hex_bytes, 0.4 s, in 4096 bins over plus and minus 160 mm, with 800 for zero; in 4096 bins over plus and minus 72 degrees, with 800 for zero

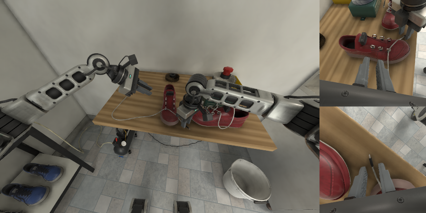R 122 409 299, 0 100 0, -76 0 -65, 24. L -49 285 385, 72 66 21, -5 35 -93, 15. Base. Camera 431, 0 71 71, 100 0 0

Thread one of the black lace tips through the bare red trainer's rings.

8007FD8877FF8007F9C8F800800800800800800DCF800800800
